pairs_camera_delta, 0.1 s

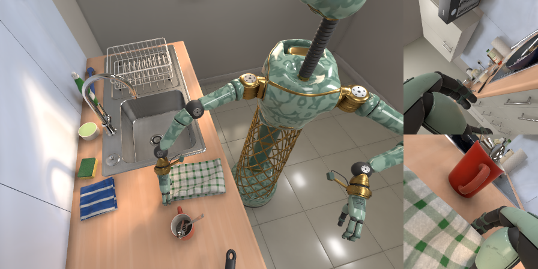R -139 253 867, 5 63 78, 0 78 -63, 74, tips 13 -7 103, 18 80 106, 3 80 105. L 456 305 650, -19 90 39, 27 -33 90, 40, tips 13 -13 105, 18 -66 105, 4 -66 105. Camera 1771, -4 -56 -83

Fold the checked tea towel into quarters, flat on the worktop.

R: position x=+0 y=+3 z=-1 rotation rx=+0.7 ry=+0.0 rz=+0.0 grip=-9 thumb thumb_x=+0 thumb_y=+9 thumb_z=+1 index index_x=+0 index_y=-1 index_z=+0 middle middle_x=+0 middle_y=+0 middle_z=+0 | L: position x=+0 y=+0 z=+0 rotation rx=+0.1 ry=+0.1 rz=+0.0 grip=+1 thumb thumb_x=+0 thumb_y=+0 thumb_z=+0 index index_x=+0 index_y=+0 index_z=+0 middle middle_x=+0 middle_y=+0 middle_z=+0
